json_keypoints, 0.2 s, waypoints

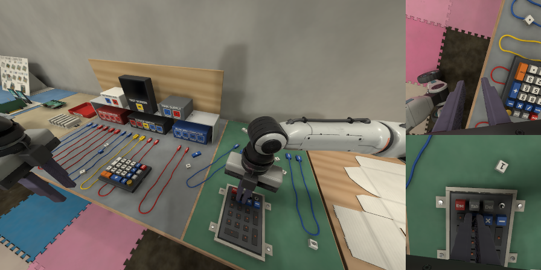R 346 -167 46, 1 0 -100, -55 -83 -1, 7. L 397 336 125, 0 0 -100, 100 -9 0, 29. Base. Head -8 39. Camera 154 -12 477, 77 -11 -63, -14 -99 0
{"right": {"points": [344.9, -166.8, 166.3, 353.0, -155.3, 46.4, 338.2, -177.7, 46.3]}, "left": {"points": [397.0, 336.5, 245.4, 421.5, 334.1, 125.4, 372.6, 338.3, 125.4]}, "base": [0.0, 0.0, 0.000], "head": [-0.145, 0.682]}

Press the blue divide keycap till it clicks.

{"right": {"points": [347.6, -169.2, 177.3, 360.5, -149.0, 57.4, 336.1, -188.9, 57.2]}, "left": {"points": [397.9, 336.2, 246.1, 422.3, 333.8, 126.1, 373.4, 338.0, 126.1]}}
